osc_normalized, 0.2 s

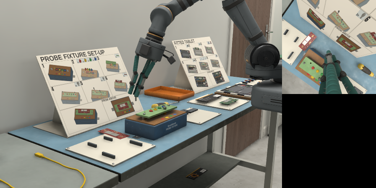R 496 431 125, 22 26 -94, 96 -21 17, 15. Base. Camera -336 1474 429, 59 -77 -23, -79 -61 1

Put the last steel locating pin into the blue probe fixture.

[-0.213, 0.132, 0.025, -0.007, 0.007, 0.127, 0.82, 0.000, 0.000, 0.000]
